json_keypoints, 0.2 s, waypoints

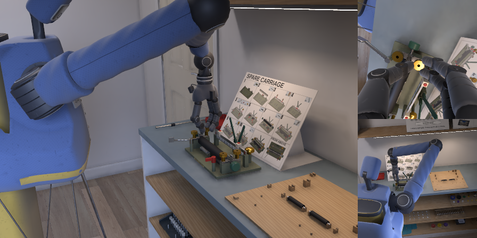R 633 -10 94, 0 1 -100, 86 51 1, 14, tips 0 -19 176, 15 19 178, -15 16 177. Base. Camera 323 -1454 597, 13 94 -30, 99 -15 -5
{"arm": {"points": [632.4, -10.2, 214.3, 618.2, -18.3, 94.2, 647.6, -0.8, 94.4], "thumb": [0.0, -19.1, 176.2], "index": [15.2, 19.2, 177.8], "middle": [-15.2, 16.0, 177.2]}, "base": [0.0, 0.0, 0.000]}

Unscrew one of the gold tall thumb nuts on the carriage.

{"arm": {"points": [633.8, -11.4, 214.1, 628.0, -18.8, 94.1, 639.7, -2.3, 94.2], "thumb": [0.0, -12.5, 174.0], "index": [15.2, 13.2, 175.8], "middle": [-15.2, 13.4, 176.0]}}
